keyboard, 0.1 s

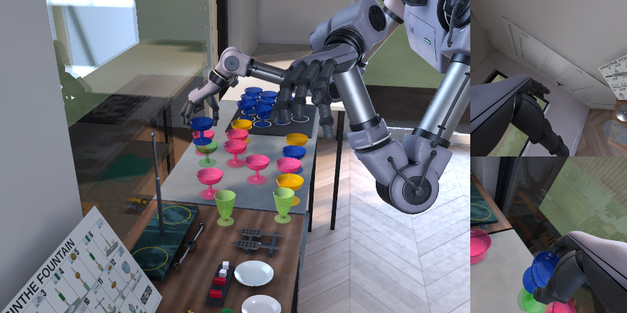R -112 600 1478, 0 100 0, -98 0 -19, 65, tips 15 8 124, 24 86 125, 5 88 125, -12 43 56, -28 40 50. L 104 286 697, -11 81 -57, 70 48 54, 96, tips 15 12 123, 26 -105 124, 5 -106 125, -16 -106 122, -40 -102 103. Base. Camera 762, -1 44 90, 100 1 0

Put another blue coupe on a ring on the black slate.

R> d9 w23 e2 x15
